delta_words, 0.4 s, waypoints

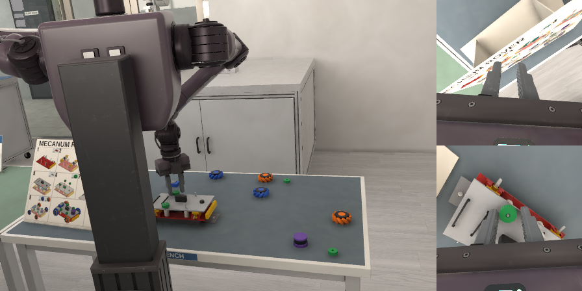R -201 604 1337, 0 100 0, 90 0 43, 32. L -513 350 1393, 0 100 0, 49 0 -87, 22. Base. Camera 1482, -3 32 95, 100 9 0

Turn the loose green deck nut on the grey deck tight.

R right 0 ccw 49 L right 1 tipaway 0 B500500501
